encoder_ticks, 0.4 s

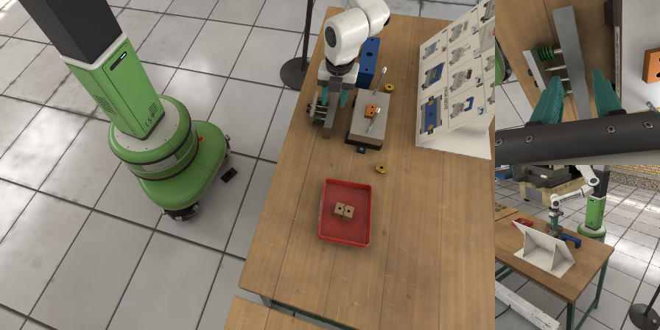R joints -67 73 114 100 -64 -68 41, 726 91 896, 7 1 -100, 99 12 7, 40. Torso joints 568. Base. Camera 796 -507 1561, -27 40 -87, 90 43 -8
1283,2875,3342,3188,1316,1270,2518,40,568,0,0,2048

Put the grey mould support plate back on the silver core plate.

1296,2853,3362,3146,1330,1299,2529,40,568,0,0,2048
